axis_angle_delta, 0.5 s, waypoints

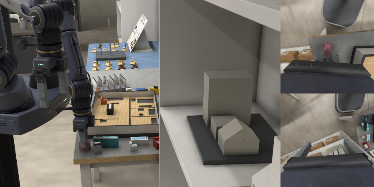R 386 -431 338, 0 0 -100, 0 100 0, 110. L 331 -119 30, 0 1 -100, -15 99 1, 19. Base. Camera 888 -1392 709, -24 91 -33, 97 25 -2

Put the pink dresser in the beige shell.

right position: 0.0 0.0 0.0; rotation: -0.77 -0.63 -0.01 0.1
left position: 0.1 1.1 6.3; rotation: -0.04 -0.02 -1.00 1.7; gripper: 0.0
base: 0.0 0.0 0.0
